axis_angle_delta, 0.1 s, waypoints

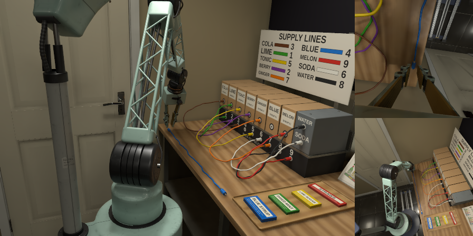R 759 -348 62, 34 0 -94, 0 100 0, 25. Base. Camera -791 156 638, 89 -32 -32, -33 -94 2

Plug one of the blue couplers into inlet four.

position: 0.2 -0.2 -3.3; rotation: -0.15 -0.22 -0.96 0.3
base: 0.0 0.0 0.0
